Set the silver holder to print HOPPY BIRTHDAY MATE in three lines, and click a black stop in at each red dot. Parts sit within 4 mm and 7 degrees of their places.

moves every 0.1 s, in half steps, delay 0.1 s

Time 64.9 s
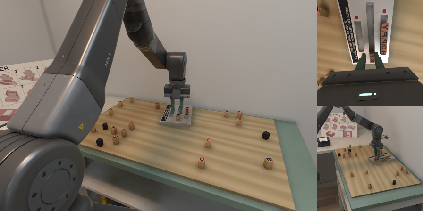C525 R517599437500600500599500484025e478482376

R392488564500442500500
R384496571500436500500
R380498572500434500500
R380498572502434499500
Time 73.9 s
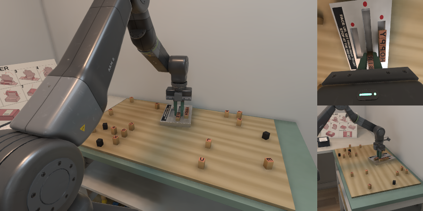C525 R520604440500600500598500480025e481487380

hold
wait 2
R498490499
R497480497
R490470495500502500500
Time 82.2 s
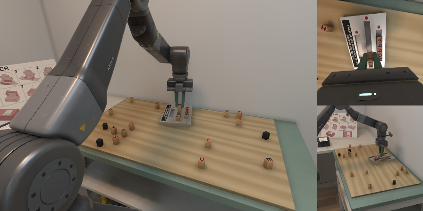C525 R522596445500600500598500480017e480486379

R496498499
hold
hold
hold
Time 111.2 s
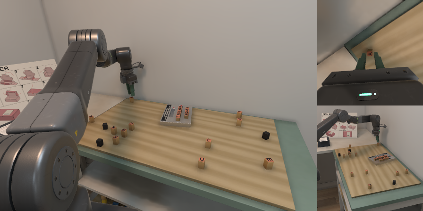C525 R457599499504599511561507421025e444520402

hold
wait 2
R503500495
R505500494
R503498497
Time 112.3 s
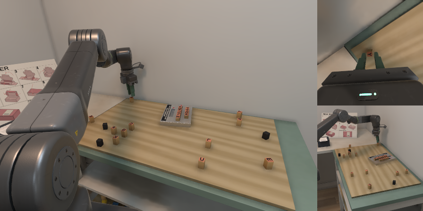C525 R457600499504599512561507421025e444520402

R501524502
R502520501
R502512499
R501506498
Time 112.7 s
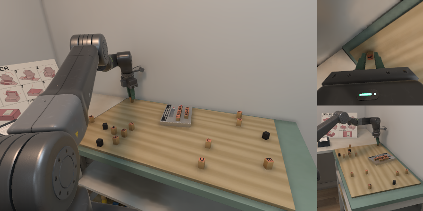C525 R457605500504599512560507420025e444524403

hold
hold
R501498498500500500475
hold
hold
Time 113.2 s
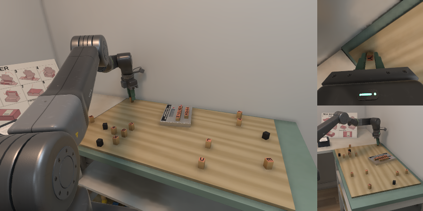C525 R457606500504599512560507420025e444524404

hold
hold
hold
hold
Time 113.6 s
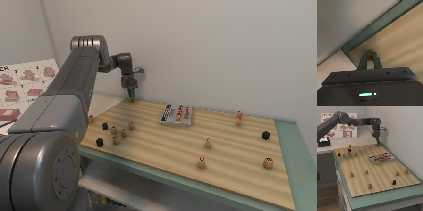C525 R457606500505599512560507420017e444524404

hold
R501486498
R501472498
R505458494500498500500
R512452490500496500500
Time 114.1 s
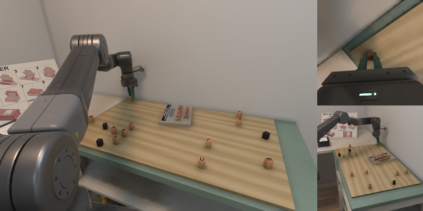C525 R457603500504599512560507420017e444523403

R537450478500490500500
R564458464498482501500
R589474450498474499500
R603490441497468497500
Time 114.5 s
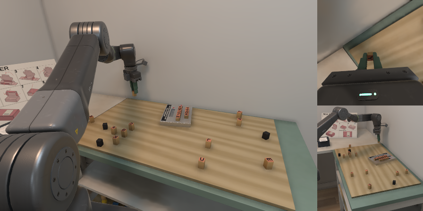C525 R465594496504599512566507425017e449513400

R608498437497466497500
R610500437498466499500
R610498437499468496500
R609498439499468496500
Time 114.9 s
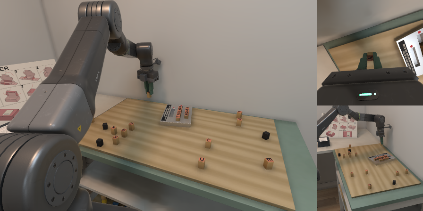C525 R487593483502599511582504443017e461501394

R605498441499468496500
R601500442499468496500
R590498447499472496500
R576502456497476497500
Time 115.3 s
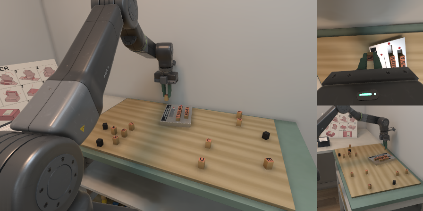C525 R511593471502599511594502465017e473495388

R557508468499482498500
R539512478499488498500
R523510485499494498500
R508506493
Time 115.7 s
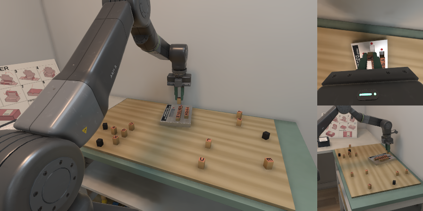C525 R524595464502599510598500478017e481495385

hold
R499498498
hold
R499498498500498500500
hold
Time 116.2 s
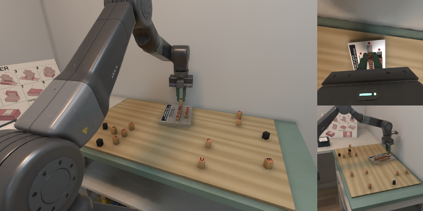C525 R525596463502599510598500479017e482495385

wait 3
R498498499
R496498499
hold
hold
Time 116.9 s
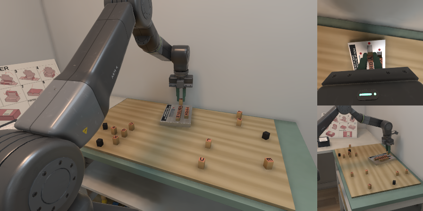C525 R525596463502599510598500480017e482495385

hold
R499506498
R499514498
R498520499
R498522499
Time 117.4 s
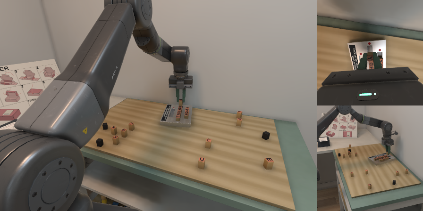C525 R525597463502599510598500480017e482496386

R499524498
R499522496
R498516494
R498510494
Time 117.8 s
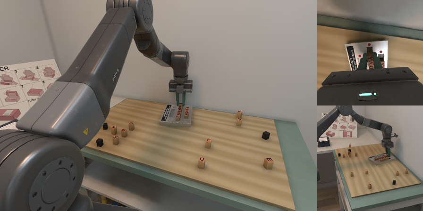C525 R525603463502599510598500480017e482498387

R499506496
hold
hold
R499500496500500500510
R499500496500500500508
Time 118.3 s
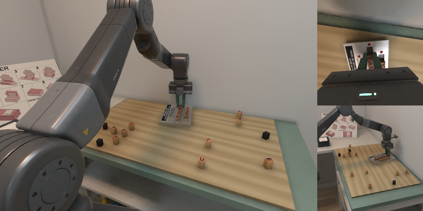C525 R525604462502599510598500480017e482499387

hold
hold
hold
hold
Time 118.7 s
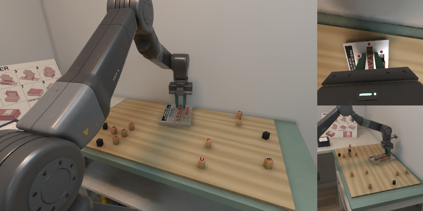C525 R525604462502599510598500480025e482499387

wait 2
R498490499
R496480499
R489470497500494500500
R475464495500484500500
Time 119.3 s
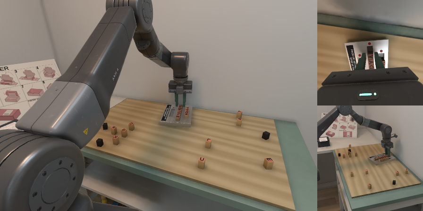C525 R524602462502599510598500480025e482498387

R441468487500464500500
R408476480498442501500
R386486476498426499500
R375494474498420499500
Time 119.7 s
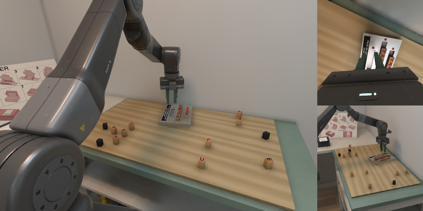C525 R510596459499600510599500513025e476490384

R372498472496418499500
R372498472496416499500
R372500472497416497500
R374498472499416496500
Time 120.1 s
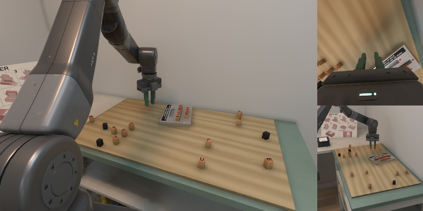C525 R483596454496600505573500568025e462483380

R374498472498416499500
R374498472498416499500
R375500474499416496500
R377498473501418496500
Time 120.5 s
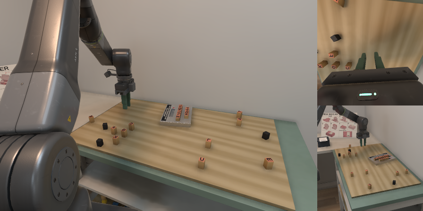C525 R455596448496600501518500598025e448478377

R379498472501420498500
R384500475499422498500
R397502477499430498500
R413504481502440499500
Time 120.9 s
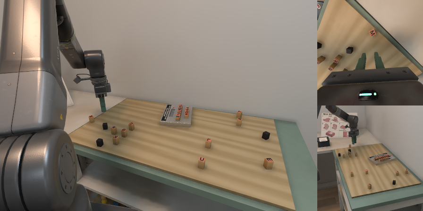C525 R429596443499600499460500592025e433477373

R436510484502456499500
R457516488500470500500
R475514493500482500500
R491508497
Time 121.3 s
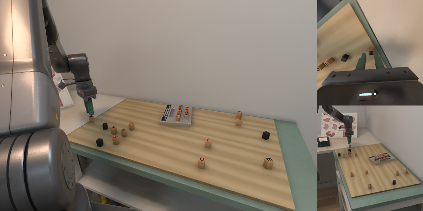C525 R416599440500600500434500575025e425478372

R498502499501498502500
hold
hold
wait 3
R505496496
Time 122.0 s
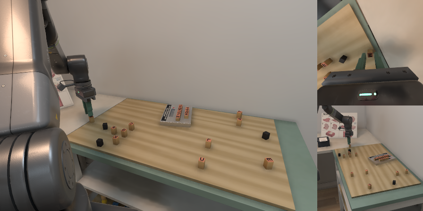C525 R415600440500600500433500574025e424478372

hold
hold
hold
R500506500
R501514502500498500500
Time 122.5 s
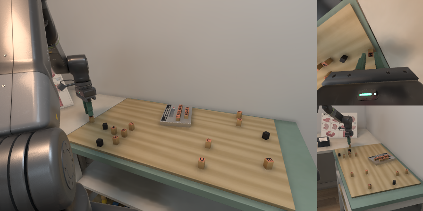C525 R416600440500600500433500574025e424478372

R500520500
R501522498
R501520498
R502512499
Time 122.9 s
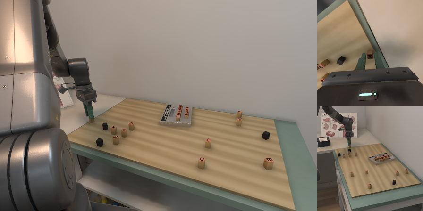C525 R416604440500600500432500573025e423481374

R501504498
R501500498
hold
R501498498502500499475
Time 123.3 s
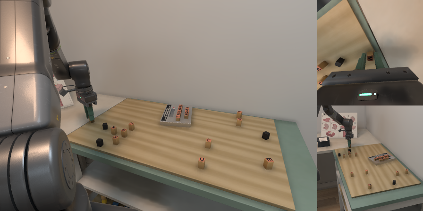C525 R416606440500600500432500573025e423482375

R501498498
R501498498500500500500
hold
hold
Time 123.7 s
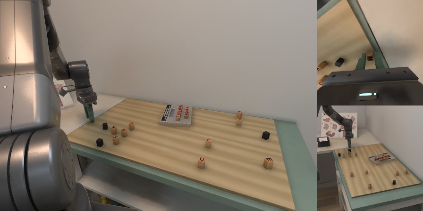C525 R416606440500600500432500573021e423481375

hold
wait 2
R501486498
R501474498
R506460498500504500500
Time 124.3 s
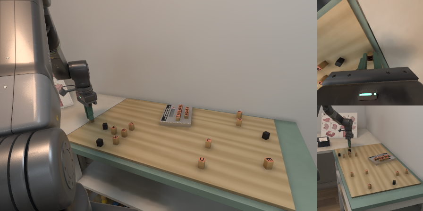C525 R416605440500600500432500573017e423481374

R515450500500514500500
R546450499500536500500
R577458499500558500500
R607476501500574500500
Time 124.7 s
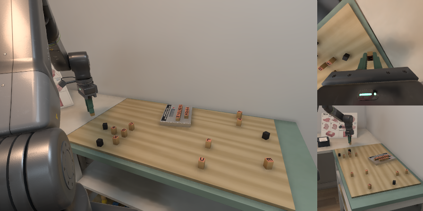C525 R420596441500600500442500582017e427476371

R624492502500580500500
R632498501500580500500
R632498501500580500500
R632498499500582500500
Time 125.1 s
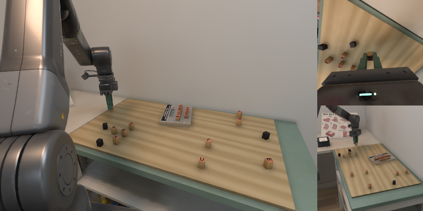C525 R445593441500600500496500600017e440473371

R632498499499582498500
R632498501499580498500
R630498502500580500500
R628500501500580500500
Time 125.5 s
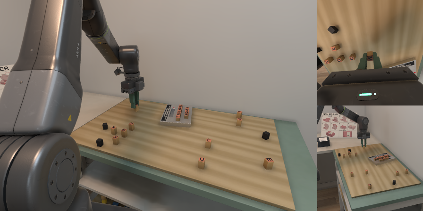C525 R473593442500600500554500584017e455474373

R623500500499580498500
R611500501499582498500
R592502501500582500500
R569508500502580499500
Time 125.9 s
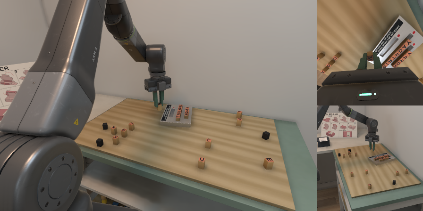C525 R500593442500600500593500538017e468478375

R546512499499574498500
R525510499499554498500
R510504499500532500500
R504500499502516499500
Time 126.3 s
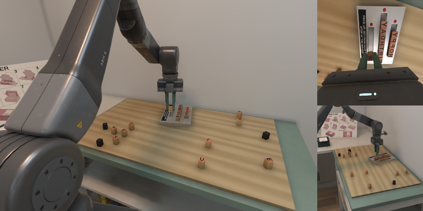C525 R511595442500600500599500486017e475482377

hold
R498500499500500500500
hold
hold
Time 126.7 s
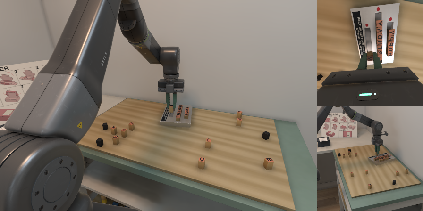C525 R512596443500600500598500479017e475482377

R499506498
R499514498
R499520498
R498522501
